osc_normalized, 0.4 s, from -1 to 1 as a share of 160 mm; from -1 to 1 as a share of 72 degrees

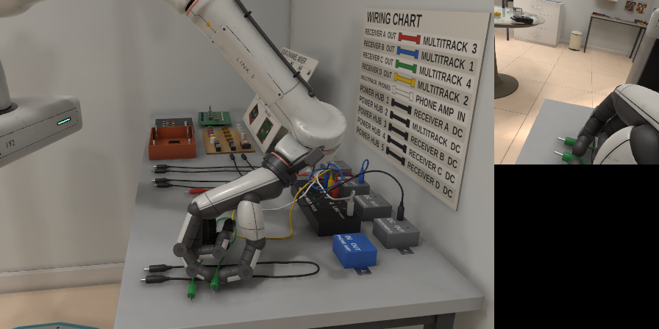R 573 -130 12, -3 -43 -90, -98 -18 11, 0, tips 24 53 155, 26 79 157, 9 62 97, -14 57 87, -30 57 78. Base. Camera 748 -704 422, -20 92 -34, 98 21 0

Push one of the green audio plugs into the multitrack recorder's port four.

[-0.002, 0.000, 0.024, 0.000, 0.000, 0.000, 1.00, 0.000, 0.000, 0.000, 0.000, 0.000, 0.000, 0.000, 0.000, 0.000, 0.000, 0.006, -0.005, 0.000, 0.000, 0.000, 0.000, 0.000, 0.000]
